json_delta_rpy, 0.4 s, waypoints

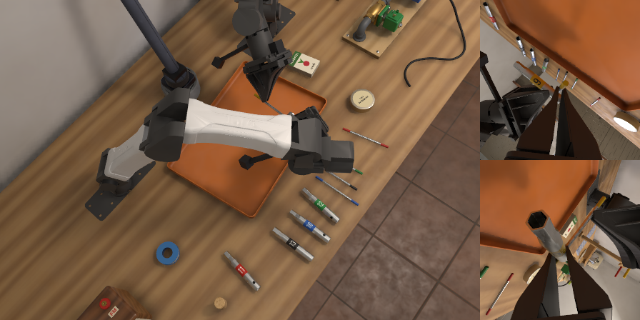R 319 44 100, -49 68 -54, -71 4 70, 16. L 237 70 105, 70 -38 -60, 3 86 -51, 5. Camera 583 -318 947, -31 25 -92, 77 64 -9

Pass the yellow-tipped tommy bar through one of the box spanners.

{"right": {"position": {"x": -14.9, "y": 10.8, "z": 0.0}, "rotation": {"roll": 0.0, "pitch": 0.0, "yaw": 2.4}, "grip": 0.08}, "left": {"position": {"x": 8.4, "y": 6.7, "z": 0.1}, "rotation": {"roll": 0.0, "pitch": 0.0, "yaw": 2.1}, "grip": 0.06}}
